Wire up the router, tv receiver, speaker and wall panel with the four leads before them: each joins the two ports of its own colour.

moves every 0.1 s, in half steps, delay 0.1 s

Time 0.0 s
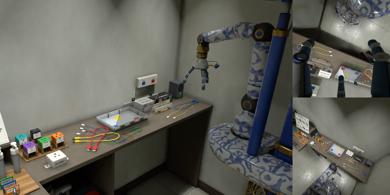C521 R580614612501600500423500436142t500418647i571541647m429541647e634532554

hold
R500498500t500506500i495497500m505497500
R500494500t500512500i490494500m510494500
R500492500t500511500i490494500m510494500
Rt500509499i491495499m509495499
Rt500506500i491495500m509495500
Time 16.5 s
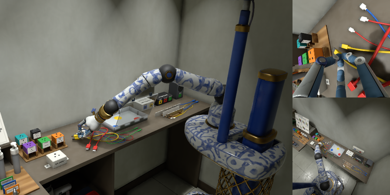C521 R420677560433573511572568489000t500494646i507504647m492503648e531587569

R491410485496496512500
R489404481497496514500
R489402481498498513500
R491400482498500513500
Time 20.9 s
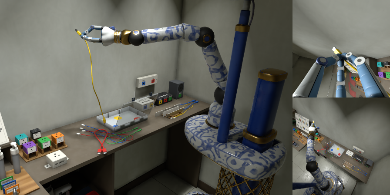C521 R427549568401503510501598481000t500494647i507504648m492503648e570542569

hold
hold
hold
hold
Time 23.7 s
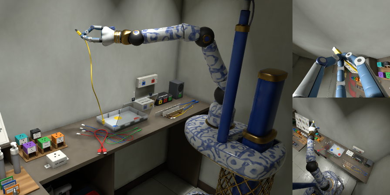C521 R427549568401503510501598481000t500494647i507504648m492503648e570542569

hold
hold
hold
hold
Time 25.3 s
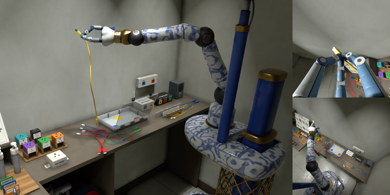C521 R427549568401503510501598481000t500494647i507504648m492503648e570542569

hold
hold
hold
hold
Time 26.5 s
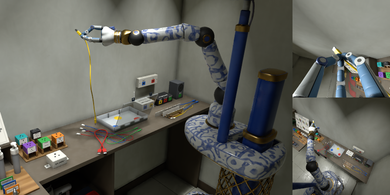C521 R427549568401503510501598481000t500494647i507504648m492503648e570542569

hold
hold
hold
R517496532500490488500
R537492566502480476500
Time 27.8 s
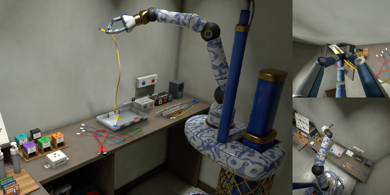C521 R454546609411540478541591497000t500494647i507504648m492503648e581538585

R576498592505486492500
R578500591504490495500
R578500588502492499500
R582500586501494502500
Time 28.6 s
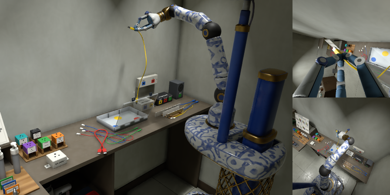C521 R491546647414541470542591504000t500494647i507504648m492503648e587539599

R588504578498508508500
R591504578498510508500
R591504574498512508500
R591504574497516511500
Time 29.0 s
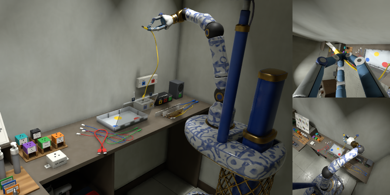C521 R511546664410535475536593500000t500494647i507504648m492503648e592539603

R592504571497518511500
R593504570499518510500t500506497i489494494m512495494
R595506569497520511500m512494493
R597508568498522513500
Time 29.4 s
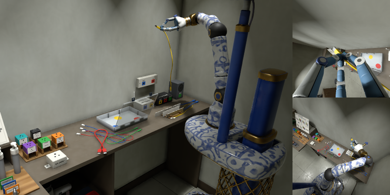C521 R532547681404527488528596494000t500494647i507504648m492503648e597539608

R598508563499522514500i489494493
R598510558501522513500
R601514556501526513500
R599520553501528513500
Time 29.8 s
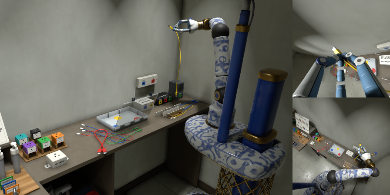C521 R554549695401516505516598490000t500494647i507504648m492503648e602540611

R582544544501528513500
R558572538502528511500
R521594527503520505500
R490608515503512501500
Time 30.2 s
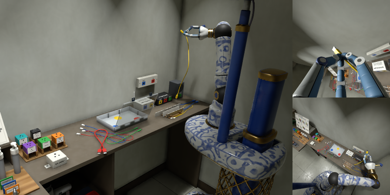C521 R570561705404507525504599489000t500494647i507504648m492503648e604541613

R483616510
R489618502501500497500
R501616490499498494500
R506612475498498489500
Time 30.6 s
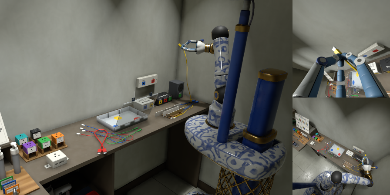C521 R568587706404507529504599490000t500494647i507504648m492503648e602545620

R507604456498498480500
R501598443495502473500
R492590432494506466500
R484582426491510461500
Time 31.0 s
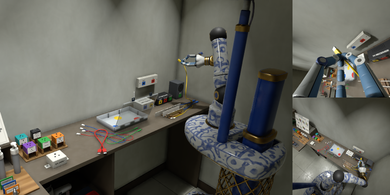C521 R568610695407522529519597487000t500494647i507504648m492503648e600544617

R472580426490512460500
R460580429488514461500
R444580442488516465500
R434580456490518471500
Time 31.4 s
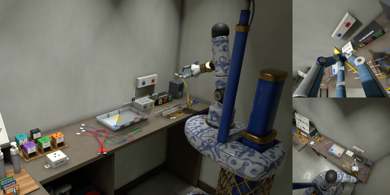C521 R563627681418546535541589479000t500494647i507504648m492503648e599538605

R426582470491520477500e455504487
R420582483493522485500
R417582494495522491500
R418584500498524497500
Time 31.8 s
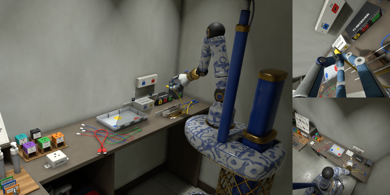C521 R545648674434562543551579465000t500494647i507504648m492503648e585541604

R430590493500530500500
R450594483500534500500i490495494m511495494
R474588476500532500500e386570489
R492576479503526501500e395570477
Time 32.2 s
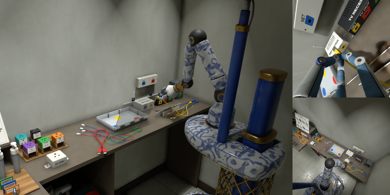C521 R532668671446564555543577453000t500494647i507504648m492503648e561554605

R491552496503518501500i489494494e427558483
R484534512m512494493
R487516513500504500500
R496504505
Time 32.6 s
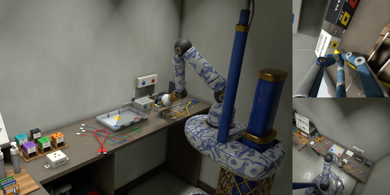C521 R530679671452563561538578450000t500494647i507504648m492503648e550563604

hold
hold
hold
hold
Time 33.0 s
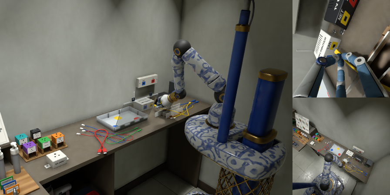C521 R530679671453563561538578449000t500494647i507504648m492503648e550563604

hold
R501498502
hold
hold
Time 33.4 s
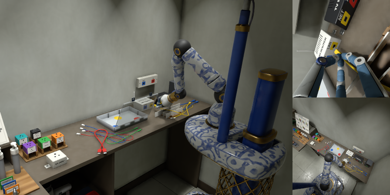C521 R530678672453563561538578449000t500494647i507504648m492503648e551563604

hold
R494508501506504499500
R489514504512508497500e454538467
R487518505514510496500e448546456
R488516503514510496500e455544457
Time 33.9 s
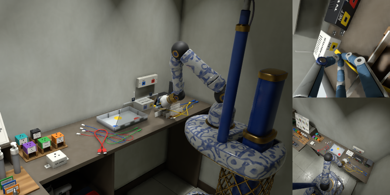C521 R528680672456560567537580453000t500494647i507504648m492503648e543569598

R492508502509506499500e472528473
hold
hold
hold
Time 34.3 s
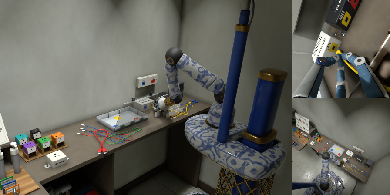C521 R527682673459557571536582455000t500494647i507504648m492503648e540573595

hold
hold
hold
R498490504495496496500
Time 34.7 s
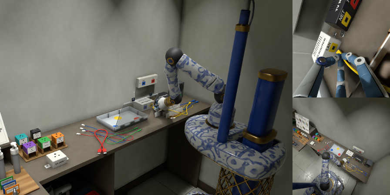C521 R527682673459557571536582455000t500494647i507504648m492503648e540573595

R498480508491492493500e523470503
R500484507
R499494503499498498500
hold
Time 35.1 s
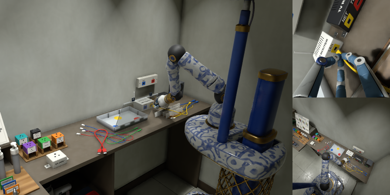C521 R526679674458561567540579454000t500494647i507504648m492503648e543569595

hold
R502500499502500503500
R502500499505500504500
R499500503
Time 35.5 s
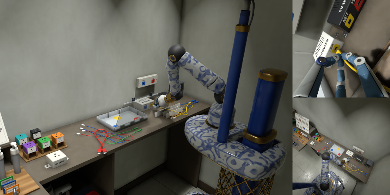C521 R527679674457559568539580455000t500494647i507504648m492503648e542570595

R496500505
R496500505
R496500505
R496500505
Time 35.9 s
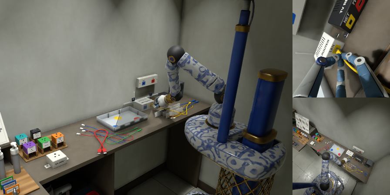C521 R526679675457559569539581456000t500494647i507504648m492503648e542570595

R498500504
R496500505
R496502505501500502500
hold
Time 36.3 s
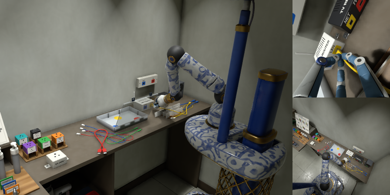C521 R525679676457559569539581456000t500494647i507504648m493503648e542571596

R497500502
hold
hold
R498502504
R499504503501500502500
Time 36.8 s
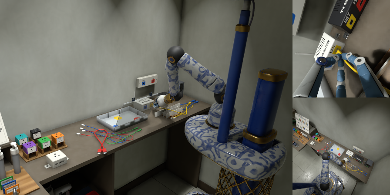C521 R525680676457558569539581456000t500494647i507504648m493503648e541571596

R498506504502500503500t500505497i490494494m510495494
R496506505504500502500t500506497m511495494
R492502510t500505497m510495494
R488500514
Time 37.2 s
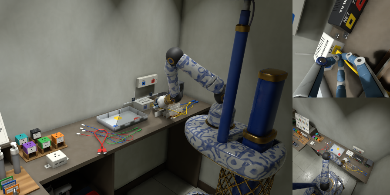C521 R525681676456557570538582457000t500494646i507504648m493504648e540573596

R486500515
R485498514m510494495
R486498515
R484498519
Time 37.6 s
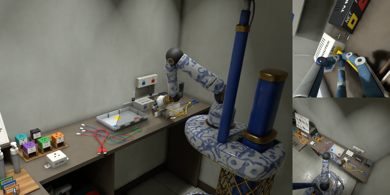C521 R524681677456557569538582457000t500495646i508505648m493506648e540573596

R483498522
R485498521t500504498i489493494
R483498522
R480498521
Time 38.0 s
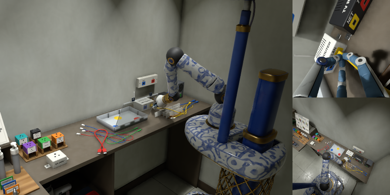C521 R523680678457558569538581456001t500496645i508507648m493508648e541573597

hold
R481500519
hold
hold
R493504509
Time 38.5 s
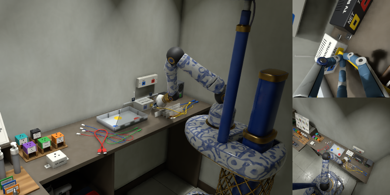C521 R523680678457558569538581456001t500497645i509508649m493509648e541572596

R504508500
R509508495
R510504494
R510502494t500500499i494498496m505496496
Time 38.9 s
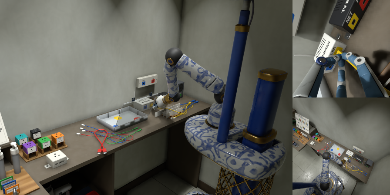C521 R524681678456557570538582457000t500495646i508503648m494505648e540574596

R508500493t500494500i502502498m497501498
R507500491t500489501i507505499m492504499
R508498493t500490501i507506499m491505499
R508496493i507507500
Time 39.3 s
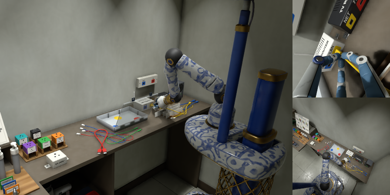C521 R525681676456556570537582457012t500485647i512506646m489507646e540574596

R507492491i504504500m496502500
R511486487i501501501
R516482484
R512488488i499499500e512482500
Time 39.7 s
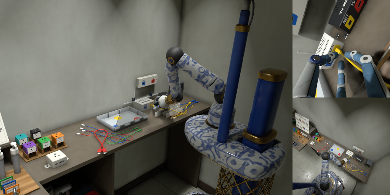C521 R528678673456556570537582457019t500483647i516509647m485509646e541571594

Re508490505
R501500502
hold
R503496501497502499500
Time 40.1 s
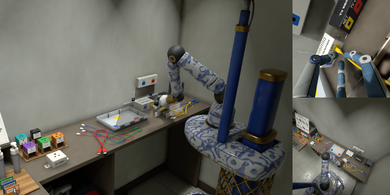C521 R528678673456556570537582457019t500483647i515509646m485509646e542569595

R511478507489512497500
R520458514481522492500
R530458519477526493500
R538470524475526494500
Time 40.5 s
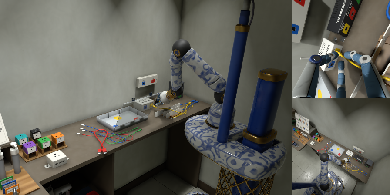C521 R533671675468566568533575443019t500483647i515509646m485509646e551558593

R543478528477526493500
R544482527478528494500
R544486527479530496500
R543488528480532498500
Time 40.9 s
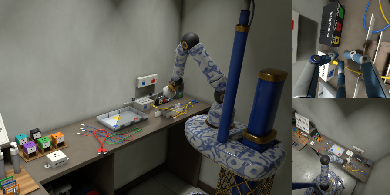C521 R543667681484578561522563425019t500483647i515509646m485509646e561551597

R544490527483532499500
R548492530486532499500
R549496531488534500500
R549498531491536501500
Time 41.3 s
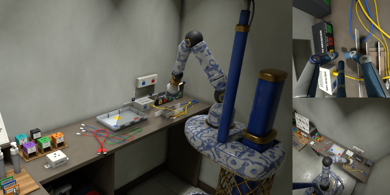C521 R554666687498585553501553415019t500483647i515509646m485509646e564550602

R551500530496536500500
R552502532500536500500
R552504532506536499500
R552508532508536498500
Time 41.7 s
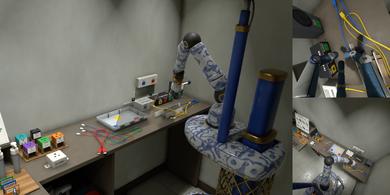C521 R566667694513585552478553418019t500483647i515509646m485509646e561555605

R550510533510534497500
R553514534512534493500
R552520532514534492500
R550526533511530491500e446572516
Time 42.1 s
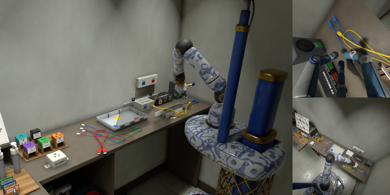C521 R578670702530580553460561431019t500483647i515509646m485509646e551566608

R546536531509524492500
R538544524506518494500
R523530514
R508510505502502499500
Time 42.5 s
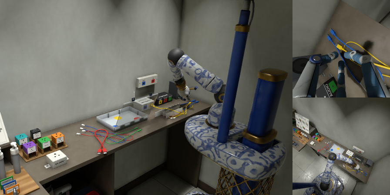C521 R586677707540576551454565440019t500483647i515509646m485509646e545578613

hold
hold
R507510515
R516520530502502499500
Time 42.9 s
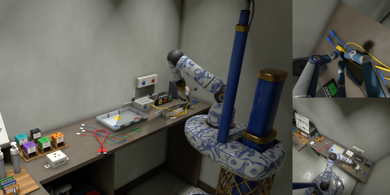C521 R587678708541575551454566440019t500483647i515509646m485509646e544579615

R517526529
R511526519
R506522510
R503520505
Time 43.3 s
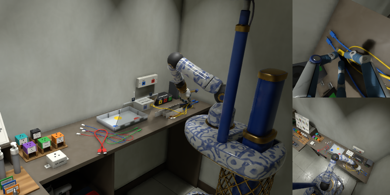C521 R590684713542575551454566441019t500483647i515509646m485509646e545585620

R501518502
R502516499
R502510499
Rm501502501
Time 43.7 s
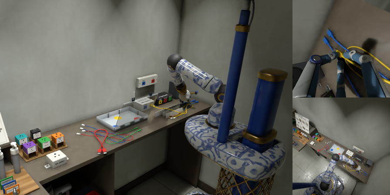C521 R589686713541575552454566441017t500483647i515506646m485506645e545586621

Ri500504501m501504502
hold
R504506502i500505502m501505502
R505506501t500505500i496501501m504501501
R509504499m505500501
R509504499t500505500i496500500
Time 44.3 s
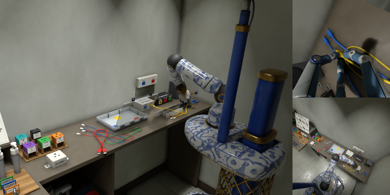C521 R590686713541575552454566441011t500486647i512505646m487505647e545586621

Rt500505500i496499501m506499500
R503504501t500505500i497499501m506499500
Rt500505500i496499501m501502500
Rt500500499i495499500
